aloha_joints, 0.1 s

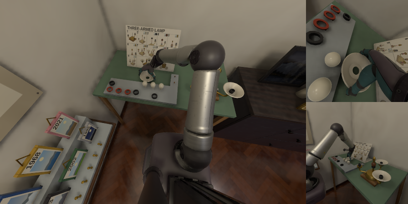R joints -8 46 20 79 22 38 -71, 578 293 814, -2 -5 -100, 26 96 -5, 96, tips 15 -17 120, 21 114 119, 4 110 123, -13 109 120, -28 106 101. Torso joints 558. Base. Camera 9 164 1426, 49 7 -87, 14 -99 0
[-0.142, 0.809, 0.341, 1.375, 0.392, 0.671, -1.239, 1.00, 0.015, -0.017, 0.120, 0.021, 0.114, 0.119, 0.004, 0.110, 0.123, -0.013, 0.109, 0.120, -0.028, 0.106, 0.101, 0.558, 0.000, 0.000, 0.000]

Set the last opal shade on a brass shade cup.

[-0.143, 0.796, 0.338, 1.368, 0.389, 0.688, -1.228, 1.00, 0.011, -0.009, 0.121, 0.021, 0.109, 0.121, 0.004, 0.103, 0.124, -0.012, 0.105, 0.121, -0.028, 0.106, 0.101, 0.558, 0.000, 0.000, 0.000]
